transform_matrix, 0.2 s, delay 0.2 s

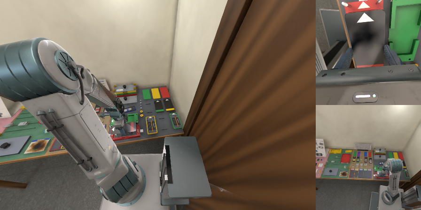R 145 -303 83, 0 0 -100, 14 -99 0, 75. Base. Head -91 47. Camera -78 70 704, -1 -68 -74, -100 2 0
matrix: 0.990 0.138 0.004 0.145 0.138 -0.990 -0.002 -0.303 0.004 0.003 -1.000 0.083; gripper: 0.075
base: 0.000 0.000 0.000
head: -1.591 0.827

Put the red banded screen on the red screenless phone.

matrix: 0.989 0.147 0.004 0.145 0.147 -0.989 -0.002 -0.301 0.004 0.003 -1.000 0.042; gripper: 0.070
head: -1.590 0.827
